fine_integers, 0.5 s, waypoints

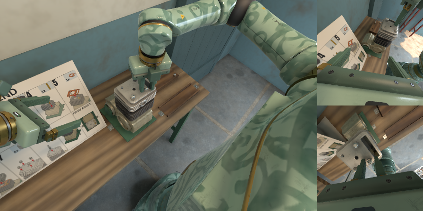R 416 -64 1011, 0 1 -100, -38 -92 0, 25. L 490 185 1023, 15 -80 -58, -98 -19 1, 110. Base. Camera 177 209 1457, 30 -47 -83, -69 -71 15
41628,-6408,101108,-30749,6150,56,2534,48951,18474,102281,18368,-14991,9288,10988,0,0,0

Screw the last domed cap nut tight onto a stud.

43212,-13154,102847,-31242,2626,55,3004,48949,18464,102308,18368,-14993,9290,11000,-2,8,1
